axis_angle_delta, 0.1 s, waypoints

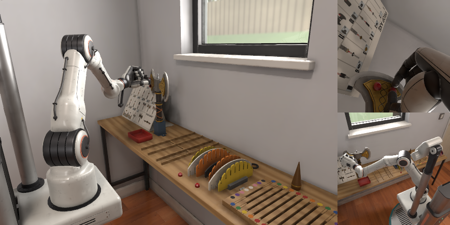R 660 522 323, 97 -23 -1, 22 94 26, 3, tips 24 48 155, 26 81 157, 9 64 89, -14 61 79, -31 60 72. Base. Camera -50 -785 555, 51 81 -29, 84 -55 -4

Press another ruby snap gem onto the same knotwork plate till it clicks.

position: 0.0 0.0 -0.1; rotation: -0.12 -0.40 0.91 0.5; gripper: 0.0; thumb: 0.2 1.0 -0.5; index: 0.2 -1.0 -0.5; middle: 0.0 -0.1 0.1; ring: 0.0 0.0 0.0; little: 0.1 0.0 0.1
base: -0.1 0.1 0.0
